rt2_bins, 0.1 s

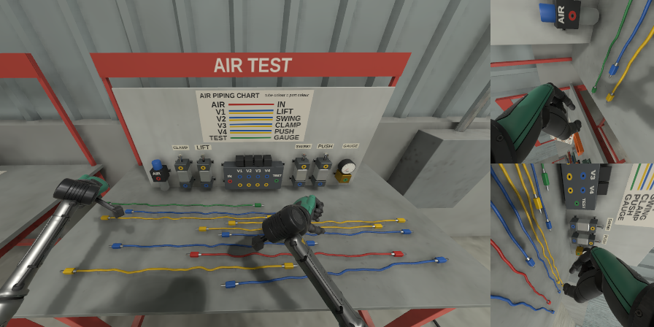R 423 -216 984, -1 -77 -64, 100 -1 -1, 12, tips 15 27 124, 15 66 125, 6 43 74, -10 40 66, -21 39 59. L 520 541 983, 1 76 -65, -100 1 0, 13, tips 15 -27 124, 15 -66 125, 6 -44 74, -10 -40 66, -21 -39 59. Base. Head 0 30. Camera 118 -2 1395, 84 0 -55, 0 -100 0

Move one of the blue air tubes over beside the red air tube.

0 128 128 128 128 128 128 222 128 128 128 128 128 128 128 128 128 128 128 128 128 128 128 128 128 128 128 128 128 220 128 128 128 128 128 128 128 128 128 128 128 128 128 128 128 131 125 129 128 128
